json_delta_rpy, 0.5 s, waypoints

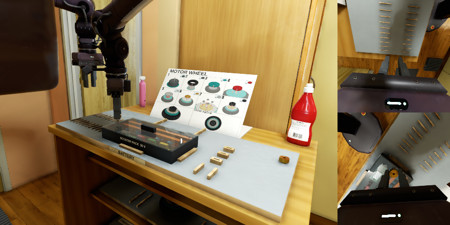R 421 122 85, 0 0 -100, 71 71 0, 23. L 471 343 157, -1 0 -100, -100 -1 1, 23. Base. Camera -25 -410 280, 78 57 -26, 59 -80 3

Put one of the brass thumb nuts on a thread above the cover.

{"right": {"position": {"x": 0.8, "y": 0.5, "z": -13.6}, "grip": 0.00}, "left": {"position": {"x": 0.1, "y": 0.0, "z": -0.1}, "rotation": {"roll": 0.0, "pitch": -0.5, "yaw": 0.0}}, "base": {"forward": -0.2, "left": 0.7, "turn_left": 0.0}}
